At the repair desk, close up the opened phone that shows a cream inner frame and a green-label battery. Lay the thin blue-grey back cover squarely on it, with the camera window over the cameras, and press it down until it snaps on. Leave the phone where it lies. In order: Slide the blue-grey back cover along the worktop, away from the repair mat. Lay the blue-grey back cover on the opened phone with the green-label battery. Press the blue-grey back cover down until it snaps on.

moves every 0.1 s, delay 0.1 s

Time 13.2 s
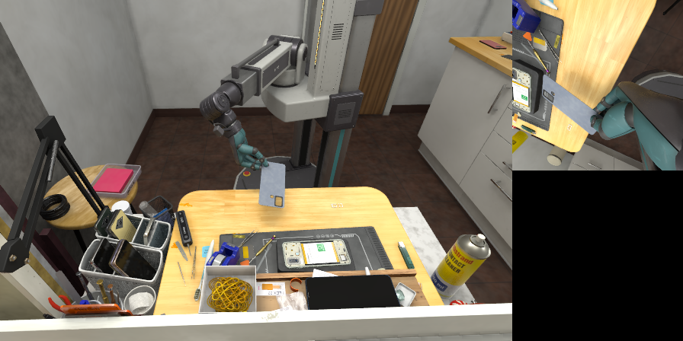C540 R507639422590527466473596503000t517548619i522561623m505558622r487563619l471570608e478600465

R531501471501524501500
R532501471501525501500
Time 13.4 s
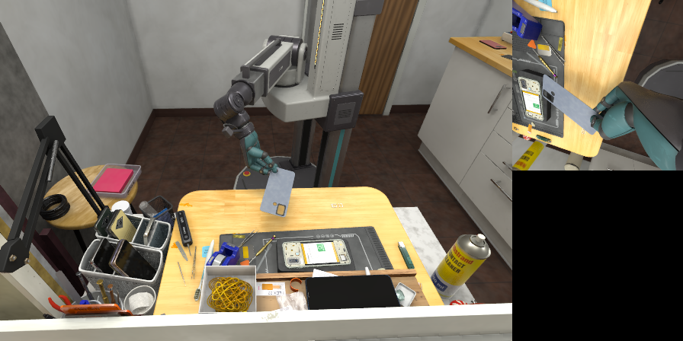C540 R514639415583528452473596509000t517548619i522561623m505558622r487563619l471570608e487600465

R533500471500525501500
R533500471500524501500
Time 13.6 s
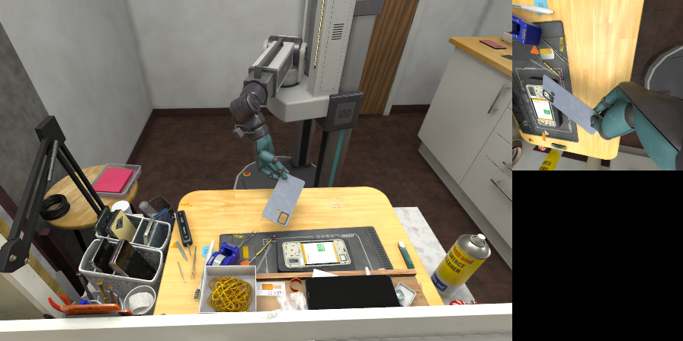C540 R520640409573529438474596514000t517548619i522561623m505558622r487563619l471570608e497600463

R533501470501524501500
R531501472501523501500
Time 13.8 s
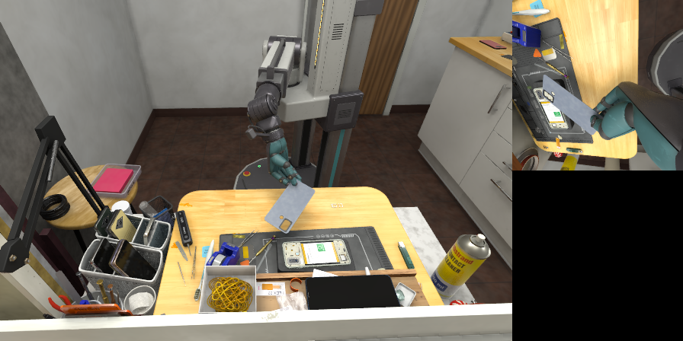C540 R527640402561530426476595519000t517548619i522561623m505558622r487563619l471570608e507599462

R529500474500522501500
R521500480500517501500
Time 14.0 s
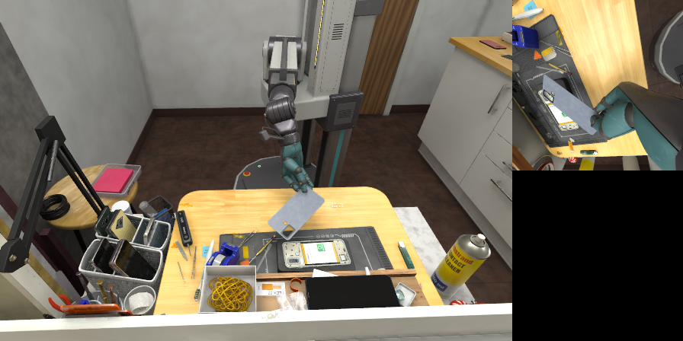C540 R533640395548531418479595523000t517548619i522561623m505558622r487563619l471570608e518599458

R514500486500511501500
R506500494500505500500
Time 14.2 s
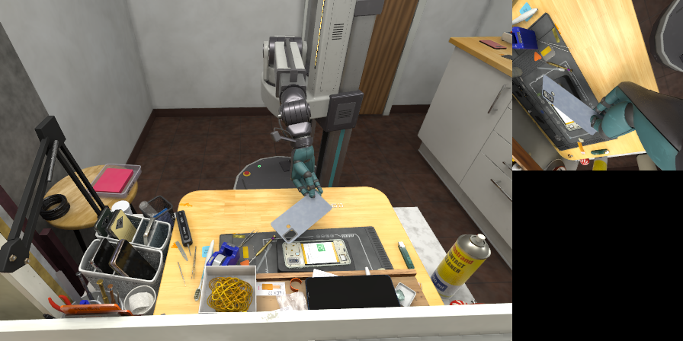C540 R537640391538531413481595525000t517548619i522561623m505558622r487563619l471570608e526599455

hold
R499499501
